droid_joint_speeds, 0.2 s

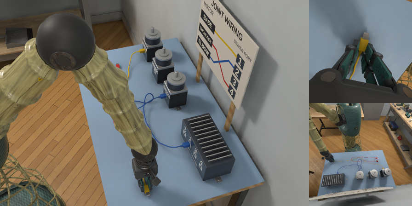R joints 150 27 -30 126 -20 -15 96, 473 -545 28, 0 0 -100, -90 45 0, 17. Torso joints 641. Camera 103 -985 1113, 46 49 -74, 74 -67 1

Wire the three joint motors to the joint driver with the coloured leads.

[0.19, -0.05, 0.08, -0.03, -0.17, -0.24, -0.09, 1.00, 0.003]
